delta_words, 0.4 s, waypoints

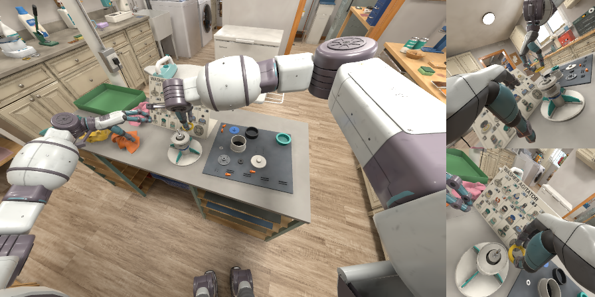R -173 492 536, 0 100 1, -5 -1 100, 31, tips 20 32 153, 34 81 155, 9 86 154. L -413 528 528, 52 80 28, -70 60 -39, 119, tips 21 14 152, 30 -130 154, 6 -130 154. Base. Head -6 52. Camera 702, 0 79 61, 100 0 0

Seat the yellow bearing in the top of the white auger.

R left 47 up 14 near 20 ccw 4 close 15t503524493i498488496m500490496 L right 0t500500500i500500500m500500500 B500500500
